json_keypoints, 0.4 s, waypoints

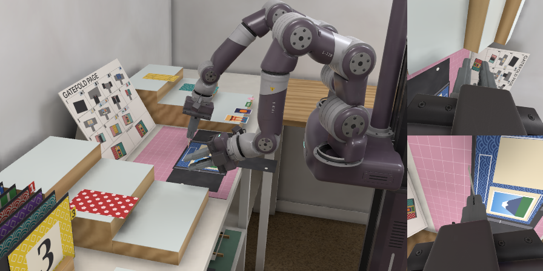R 529 -16 82, 25 6 -97, -94 -24 -26, 0. L 449 269 129, 90 0 -43, 43 0 90, 17. Base. Camera 161 1339 713, 21 -89 -41, -97 -24 2
{"right": {"points": [499.0, -23.5, 197.9, 538.5, -14.0, 84.5, 519.4, -18.8, 79.3]}, "left": {"points": [340.8, 268.5, 180.7, 457.3, 268.5, 146.4, 441.4, 268.6, 112.6]}, "base": [0.0, 0.0, 0.000]}

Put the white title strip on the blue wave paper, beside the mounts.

{"right": {"points": [510.1, -20.3, 190.1, 551.7, -20.0, 77.1, 532.4, -20.3, 71.8]}, "left": {"points": [341.1, 268.3, 180.7, 457.6, 268.3, 146.3, 441.6, 268.4, 112.6]}, "base": [-0.1, 0.1, 0.000]}
